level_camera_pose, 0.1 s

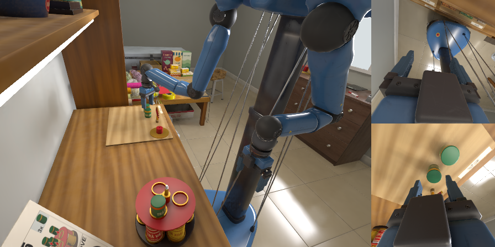R -204 545 1078, -1 100 0, 47 1 88, 62. L 278 514 478, 0 100 0, -45 0 89, 94. Base. Camera 645, 4 53 85, 100 -8 0
R449636520499600500547501588062 L569628369500600500455500589094 B500500500

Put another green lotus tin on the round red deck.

R449638520500600500550500586062
